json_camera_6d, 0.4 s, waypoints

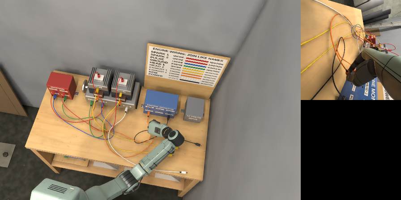R 43 160 1794, 13 -18 97, -98 -16 10, 0, tips 18 44 148, 22 70 151, 8 54 75, -13 52 67. Base. Camera 1746, 6 -44 -90
{"arm": {"position": [0.043, 0.160, 1.794], "rotation": [-0.132, 0.971, 0.199, -0.982, -0.155, 0.103], "gripper": 0.000, "thumb": [0.018, 0.044, 0.148], "index": [0.022, 0.070, 0.151], "middle": [0.008, 0.054, 0.075], "ring": [-0.013, 0.052, 0.067]}, "base": [0.000, 0.000, 0.000]}

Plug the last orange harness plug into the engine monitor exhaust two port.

{"arm": {"position": [0.044, 0.128, 1.829], "rotation": [-0.112, 0.974, 0.200, -0.987, -0.132, 0.092], "gripper": 0.000, "thumb": [0.025, 0.078, 0.133], "index": [0.028, 0.034, 0.133], "middle": [0.008, 0.054, 0.076], "ring": [-0.013, 0.052, 0.067]}, "base": [0.000, 0.000, 0.000]}
